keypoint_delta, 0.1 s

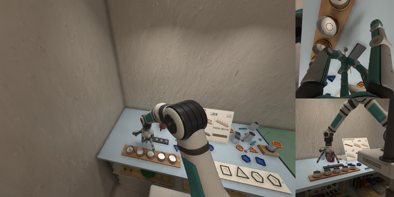R -6 768 465, 0 100 1, 64 -1 77, 0, tips 0 -6 132, 96 -31 143, 6 6 132, -5 6 133, -94 -31 143. Base. Camera 1709, 0 59 81, 100 0 0

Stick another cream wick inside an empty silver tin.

R475488469497499500502499496t500505497i498501501m496497497r503495495l504501502 B500500500
